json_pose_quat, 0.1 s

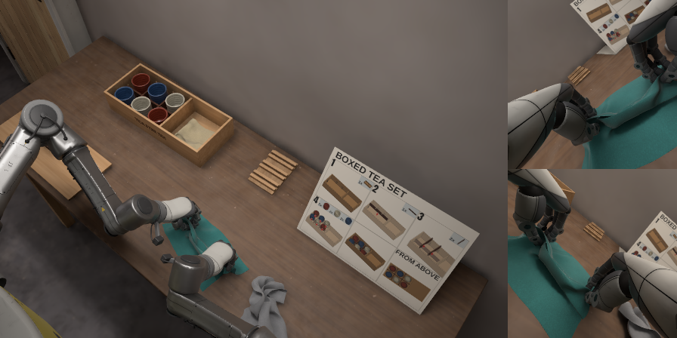R 547 -117 37, 5 0 -100, 100 7 5, 0, tips 18 45 133, 25 61 135, 6 60 135, -11 56 131. L 578 41 36, 7 -2 -100, -97 21 -7, 0, tips 18 -45 132, 24 -60 134, 7 -62 134, -11 -58 132. Base. Camera 230 -558 1300, 41 38 -83, 66 -75 -2
{"right": {"position": [0.547, -0.117, 0.037], "rotation": [0.018, 0.681, 0.732, 0.019], "gripper": 0.000, "thumb": [0.018, 0.045, 0.133], "index": [0.025, 0.061, 0.135], "middle": [0.006, 0.060, 0.135], "ring": [-0.011, 0.056, 0.131]}, "left": {"position": [0.578, 0.041, 0.036], "rotation": [0.021, -0.628, 0.778, -0.029], "gripper": 0.000, "thumb": [0.018, -0.045, 0.132], "index": [0.024, -0.060, 0.134], "middle": [0.007, -0.062, 0.134], "ring": [-0.011, -0.058, 0.132]}, "base": [0.000, 0.000, 0.000]}

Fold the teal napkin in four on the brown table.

{"right": {"position": [0.548, -0.117, 0.052], "thumb": [0.019, 0.056, 0.129], "index": [0.024, 0.053, 0.132], "middle": [0.006, 0.057, 0.134]}, "left": {"position": [0.579, 0.042, 0.051], "rotation": [0.021, -0.627, 0.778, -0.029], "thumb": [0.018, -0.053, 0.129], "index": [0.023, -0.055, 0.133], "middle": [0.006, -0.060, 0.133]}}
